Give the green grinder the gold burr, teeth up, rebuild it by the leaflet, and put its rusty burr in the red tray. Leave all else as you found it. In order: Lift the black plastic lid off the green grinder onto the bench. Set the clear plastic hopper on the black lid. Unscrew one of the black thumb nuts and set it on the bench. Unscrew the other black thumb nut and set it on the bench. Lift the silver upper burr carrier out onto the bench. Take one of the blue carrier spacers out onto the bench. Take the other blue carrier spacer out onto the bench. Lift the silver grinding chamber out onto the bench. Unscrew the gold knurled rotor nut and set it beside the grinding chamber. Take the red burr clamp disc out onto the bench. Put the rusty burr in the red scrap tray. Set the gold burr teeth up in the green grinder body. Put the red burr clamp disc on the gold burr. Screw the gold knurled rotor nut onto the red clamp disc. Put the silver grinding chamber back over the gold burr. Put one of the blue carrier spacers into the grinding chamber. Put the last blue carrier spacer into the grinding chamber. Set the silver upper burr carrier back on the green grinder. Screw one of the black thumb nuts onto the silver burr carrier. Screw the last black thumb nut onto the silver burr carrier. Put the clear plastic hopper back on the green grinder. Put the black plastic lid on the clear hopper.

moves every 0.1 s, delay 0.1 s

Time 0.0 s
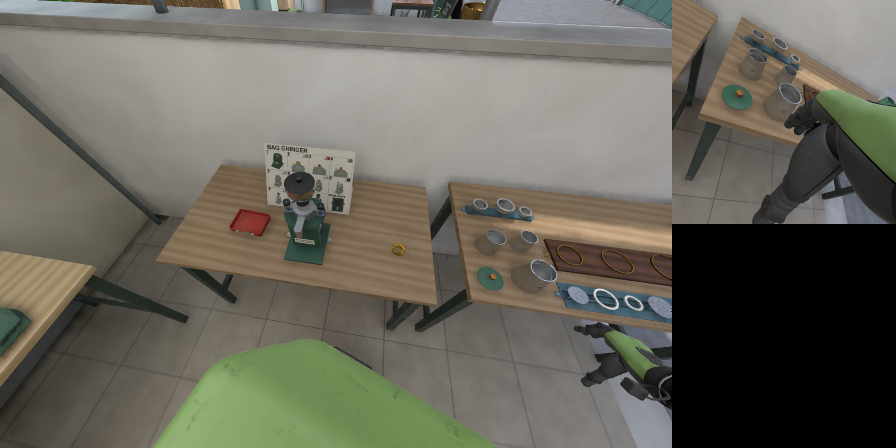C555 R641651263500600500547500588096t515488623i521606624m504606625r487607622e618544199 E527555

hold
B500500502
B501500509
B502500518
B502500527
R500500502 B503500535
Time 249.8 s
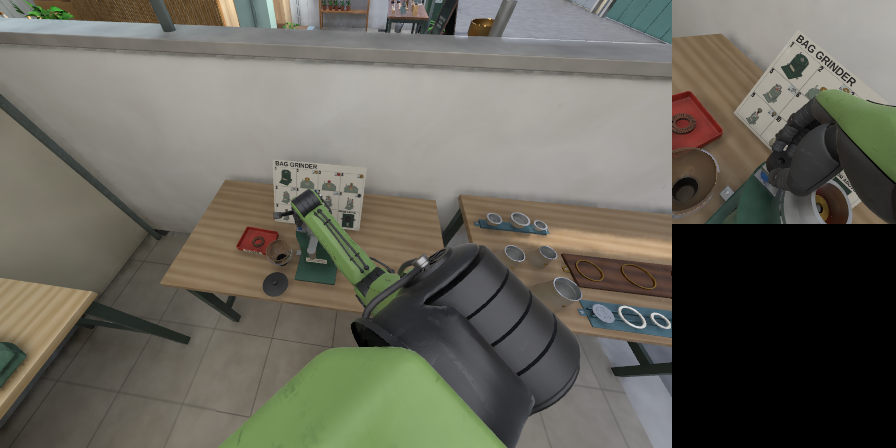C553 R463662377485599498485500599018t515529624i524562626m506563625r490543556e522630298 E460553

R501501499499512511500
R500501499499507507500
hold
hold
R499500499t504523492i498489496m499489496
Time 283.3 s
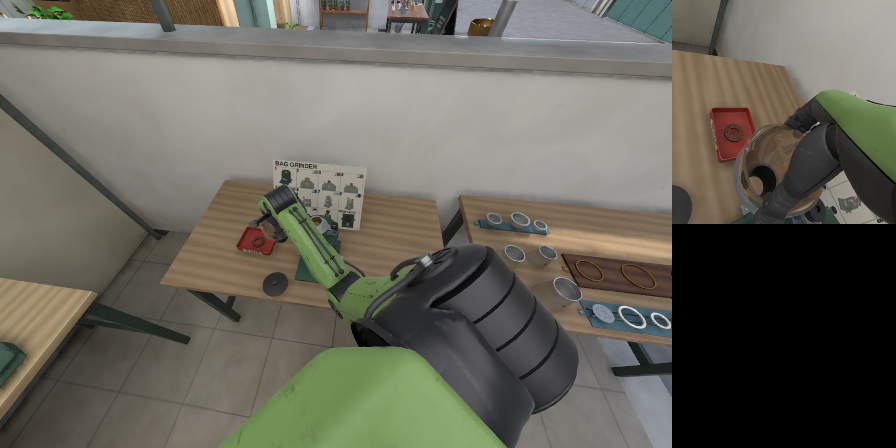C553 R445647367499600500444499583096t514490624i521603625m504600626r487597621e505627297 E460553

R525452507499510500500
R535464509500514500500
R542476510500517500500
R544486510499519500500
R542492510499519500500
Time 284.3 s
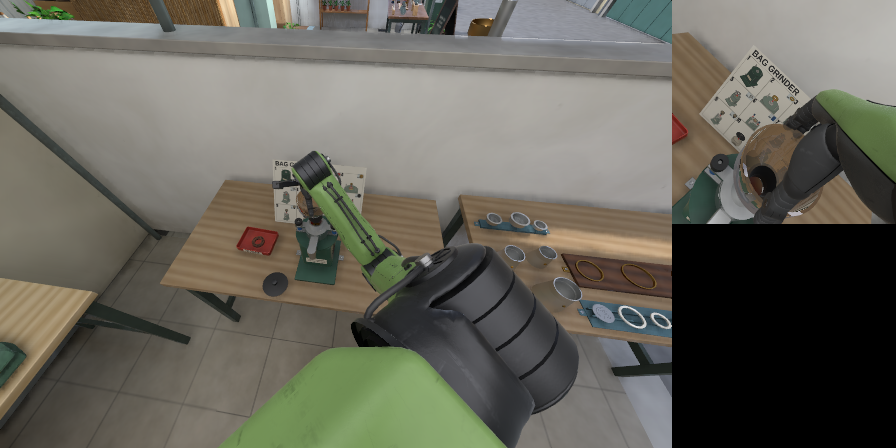C553 R478631374499600500492500600096t514490624i521603625m504600626r487597621e526624309 E460553

hold
hold
Ri498491502m501493500
hold
hold
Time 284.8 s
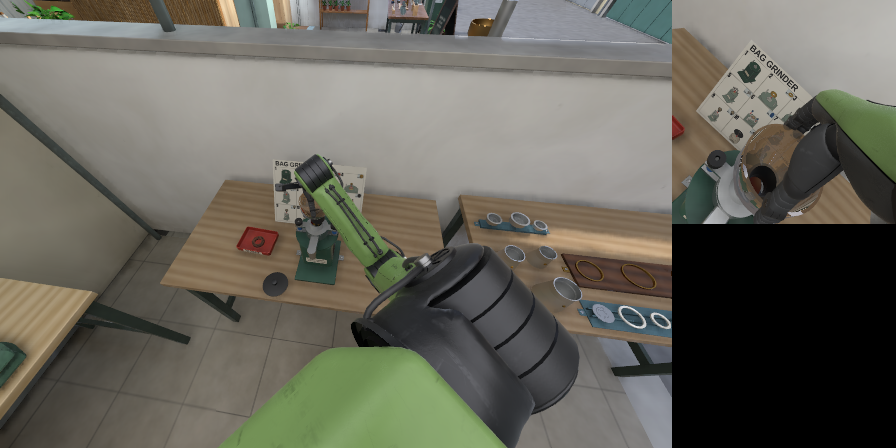C553 R479632374500600500492500600096t514490623i521603625m504600626r487597621e527624308 E460553

R499498500
hold
hold
hold
R500500500500503502500
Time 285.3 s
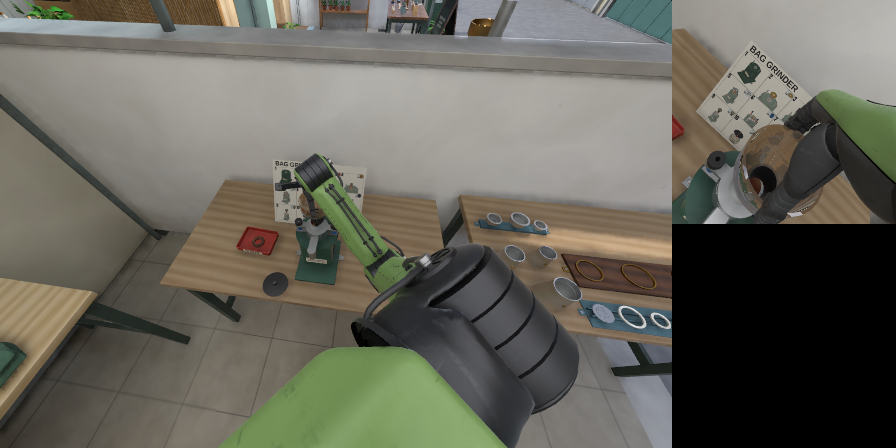C553 R479632374500600500492500600096t514489623i521603625m504600626r487597621e527624308 E460553

R500500500500505504500
R500500500500505504500
R500500500500504503500
R500500500500503502500
R500499500
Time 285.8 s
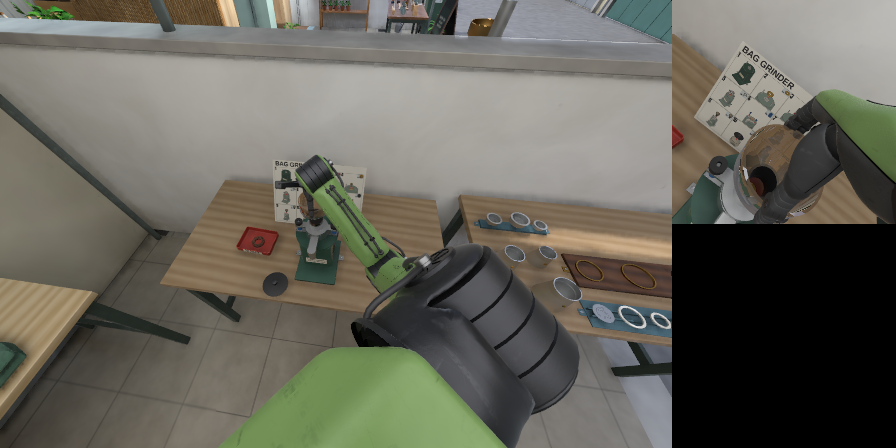C553 R478632374494600500500500600096t514489623i521603625m504600626r487597621e528624308 E460553

hold
Rt501521504
hold
R500500500
R500501500
R500504500
R500505500
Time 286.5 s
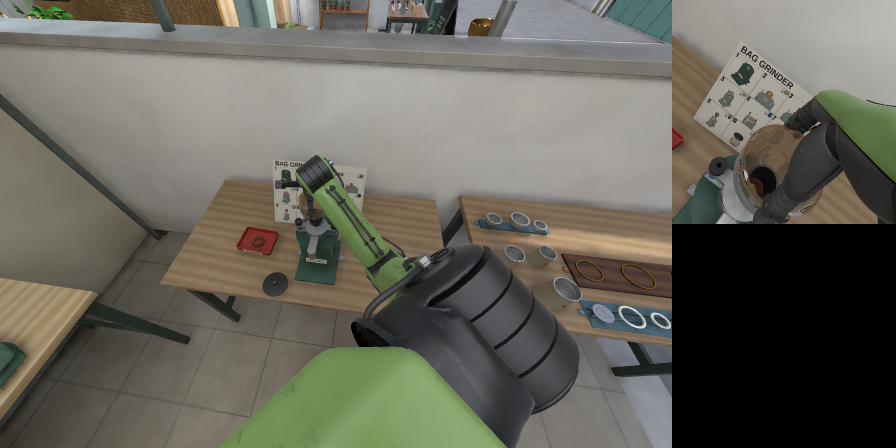C553 R478633375493600500500500600096t515490624i521603625m504600626r487596622e528624308 E460553

R500505499
R500505499
R500506500501499500500
R500506500
R500504499
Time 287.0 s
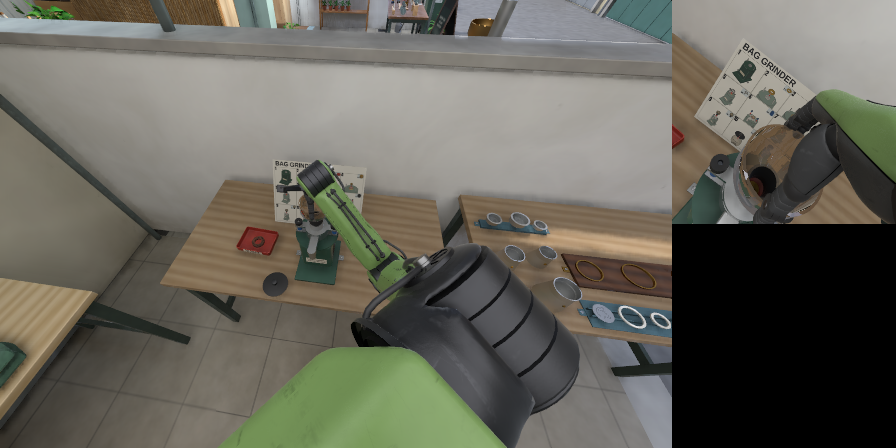C553 R478636375493600501499499600096t515490624i521603625m504600626r487596622e529625306 E460553

R500502499500500500500
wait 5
R500501500
Rt500521504i498492502m501494500r501498501
hold
hold
Rt500514503i499495501m501496500r500499500
Rt500503501i500499500m500499500r500500499
Rt500499500i500501500m500501500r500501500
R499500499t500499499i500503499m500503500r500503500
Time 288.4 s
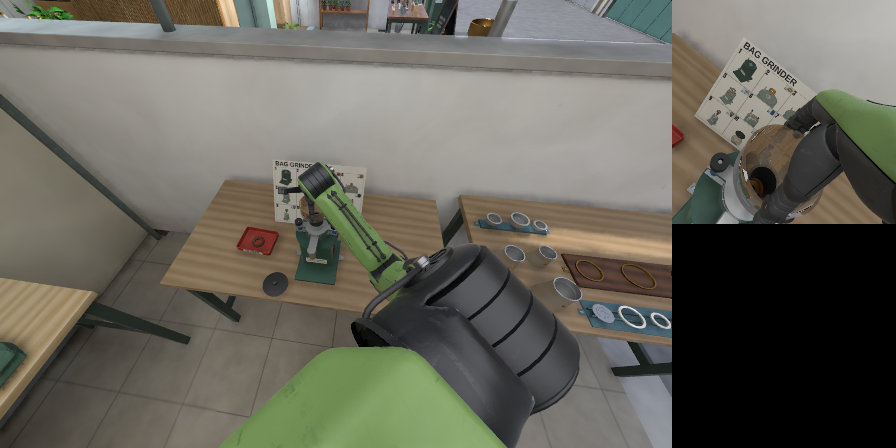C553 R479637375493600501499499600096t515487623i521603625m504600626r488596622e530626306 E460553

R499499499t500498499i500505498m500504500r500504500
R499497500t500496498i500506497m500507499r500507500
R500489500500501500500t500495497i500511494m500508497r500513497
R498482499t500501501i500497500m500495500r500495500
R493480495500498500500t500512504i500487502m500489501r500487500
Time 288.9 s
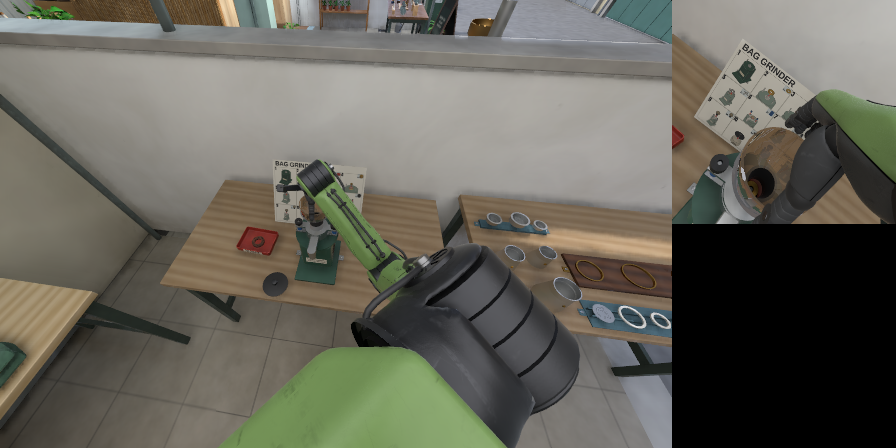C553 R478633374493600501500499600096t515483621i521607624m504607624r488606621e528625308 E460553

R486482489500493500500t500513504m500490502r500485501
R478487482500487499500t500511501i500491499m500489500r500488500
R472493477500483499500t500511500i500492499m500488500r500488500
R469501476500482499500t500511500i500490500m500488500r500488500
R469509476500481499500t500512500i500488500m500488500r500488500
